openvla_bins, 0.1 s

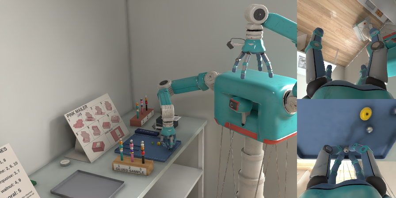R 117 269 1928, 5 95 31, 94 -15 30, 20, tips 0 -17 123, 17 0 123, 0 17 123, -17 0 123. L 390 -101 1263, 3 95 31, -75 -18 64, 126, tips 0 73 123, 73 0 123, 0 -73 123, -73 0 123. Base. Camera 1713, -4 -95 -31

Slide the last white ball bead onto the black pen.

128 131 128 128 128 128 41 128 128 128 128 128 128 128 128 128 128 128 128 128 128 128 128 128 128 255 128 128 128 128 128 128 128 128 128 128 128 128 128 128 128
